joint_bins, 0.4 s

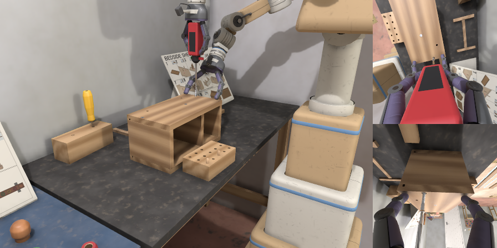R joints 66 -3 -105 51 -31 13 -33, 413 94 164, 1 66 -75, -100 1 0, 111, tips 0 -64 146, 0 63 146. L joints 106 -2 -119 73 -67 22 -26, 440 99 314, 2 2 -100, 98 -20 2, 34, tips 0 23 144, 0 -28 145. Torso joints 677. Base. Camera -109 963 430, 52 -77 -36, -83 -56 0

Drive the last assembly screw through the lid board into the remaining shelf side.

128 128 128 128 128 128 128 216 128 128 128 128 128 129 127 128 127 127 129 127 128 40 128 128 128 128 128 128 128 128 128 128
